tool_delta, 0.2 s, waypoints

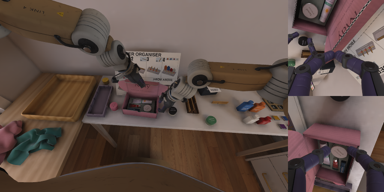R 92 506 332, -25 92 29, -13 26 -96, 29, tips 0 -18 146, 0 28 150. L -9 368 376, 37 85 39, -39 -24 89, 0, tips 0 5 144, 0 -9 146. Base. Head 6 52. Camera 613, 0 79 61, 100 0 0

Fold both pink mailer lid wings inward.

R503466460497493504493t500500500i500492497 L537513475504500505521t500514502i500490501 B500500500 E499500
